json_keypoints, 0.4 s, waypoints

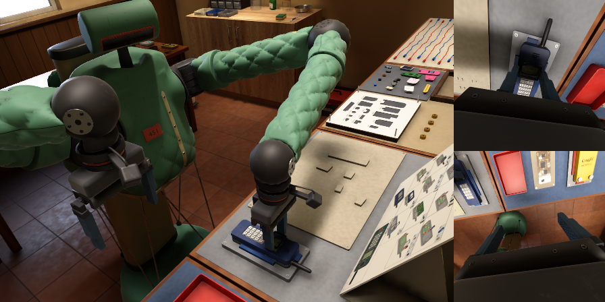R 529 -439 259, 0 0 -100, 0 -100 0, 110. L 674 -190 56, 0 1 -100, -4 -100 -1, 43. Camera 954 -672 659, -53 65 -54, 81 57 -11
{"right": {"points": [529.2, -438.9, 379.3, 528.8, -373.6, 259.5, 529.0, -503.6, 259.2]}, "left": {"points": [674.0, -190.8, 176.0, 672.8, -221.6, 55.8, 675.2, -158.4, 56.2]}}

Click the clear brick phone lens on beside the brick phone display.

{"right": {"points": [529.0, -438.6, 379.6, 528.7, -373.3, 259.8, 528.8, -503.3, 259.5]}, "left": {"points": [674.3, -192.8, 175.0, 673.0, -222.0, 54.9, 675.5, -162.7, 55.1]}}
